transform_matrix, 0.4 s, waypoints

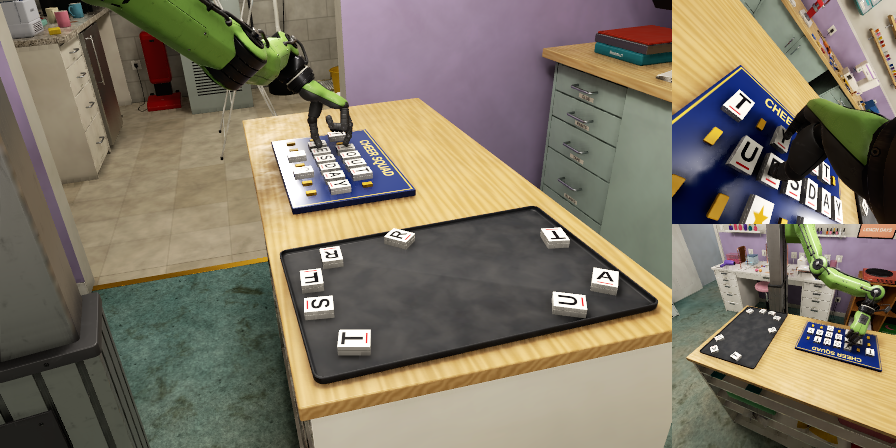R 396 -613 925, -23 9 -97, -22 -98 -4, 28, tips 15 18 124, 14 78 124, 6 43 73, -10 41 65. Base. Camera -699 -241 1344, 83 -28 -48, -35 -93 -7
matrix: 0.949 -0.218 -0.228 0.396 -0.202 -0.975 0.092 -0.613 -0.243 -0.041 -0.969 0.925; gripper: 0.028; thumb: 0.015 0.018 0.124; index: 0.014 0.078 0.124; middle: 0.006 0.043 0.073; ring: -0.010 0.041 0.065
base: 0.000 0.000 0.000

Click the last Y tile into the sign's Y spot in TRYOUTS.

matrix: 0.943 -0.224 -0.247 0.396 -0.207 -0.974 0.093 -0.612 -0.261 -0.037 -0.965 0.929; gripper: 0.026; thumb: 0.015 0.017 0.124; index: 0.016 0.074 0.126; middle: 0.006 0.044 0.073
